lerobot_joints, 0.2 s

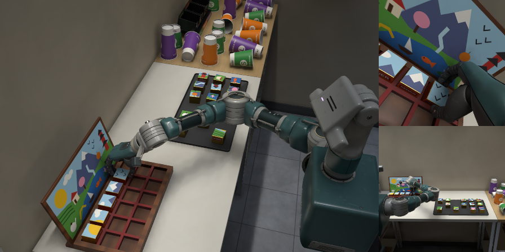R joints 78 35 -76 87 47 -69 55, 685 -93 55, 8 2 -100, 100 0 8, 46, tips 15 16 124, 24 77 125, 6 77 125, -10 43 56, -22 42 51. Torso joints 629. Base. Camera 248 700 1032, 19 -73 -66, -97 -25 0
{"j1.pos": 78.1, "j2.pos": 34.8, "j3.pos": -76.5, "j4.pos": 87.0, "j5.pos": 47.2, "j6.pos": -69.5, "j7.pos": 54.8, "grip.pos": 48, "thumb_x.pos": 14.9, "thumb_y.pos": 15.6, "thumb_z.pos": 124.5, "index_x.pos": 23.9, "index_y.pos": 76.6, "index_z.pos": 125.5, "middle_x.pos": 6.4, "middle_y.pos": 76.7, "middle_z.pos": 125.4, "ring_x.pos": -9.9, "ring_y.pos": 43.1, "ring_z.pos": 55.9, "little_x.pos": -21.7, "little_y.pos": 41.6, "little_z.pos": 51.3, "t1.pos": 628.6, "forward.pos": 0.0, "left.pos": 0.0, "turn_left.pos": 0.0}

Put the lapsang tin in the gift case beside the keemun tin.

{"j1.pos": 79.8, "j2.pos": 36.5, "j3.pos": -75.1, "j4.pos": 89.5, "j5.pos": 49.2, "j6.pos": -72.0, "j7.pos": 54.0, "grip.pos": 52, "thumb_x.pos": 15.0, "thumb_y.pos": 13.7, "thumb_z.pos": 124.5, "index_x.pos": 23.9, "index_y.pos": 78.7, "index_z.pos": 125.5, "middle_x.pos": 6.4, "middle_y.pos": 78.9, "middle_z.pos": 125.4, "ring_x.pos": -10.0, "ring_y.pos": 43.4, "ring_z.pos": 55.7, "little_x.pos": -21.0, "little_y.pos": 40.7, "little_z.pos": 52.1, "t1.pos": 628.6, "forward.pos": 0.0, "left.pos": -0.2, "turn_left.pos": 0.0}
